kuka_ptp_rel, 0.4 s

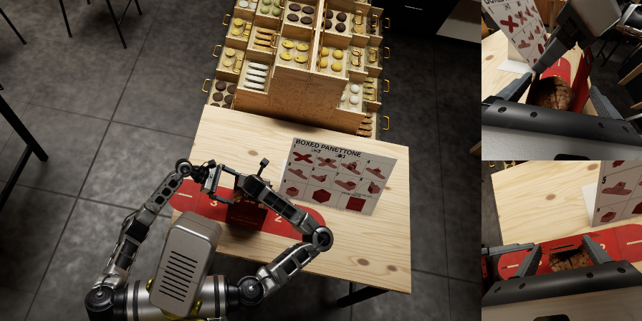R joints 86 61 -64 117 -111 100 67, 471 -291 216, 48 -16 -86, -31 -95 0, 79. L joints 62 -10 -41 62 -88 76 -56, 450 -212 201, -28 -89 -37, -95 31 0, 110. Torso joints 345. Base. Camera -117 -75 1539, 45 -12 -88, -9 -99 8

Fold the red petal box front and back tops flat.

R: PTP_REL {A1 7.45, A2 -2.23, A3 1.72, A4 -4.27, A5 4.96, A6 5.80, A7 -2.70}
L: PTP_REL {A1 1.29, A2 -1.93, A3 -0.62, A4 -1.69, A5 -0.60, A6 -0.88, A7 0.51}
L: GRIP(108.3)
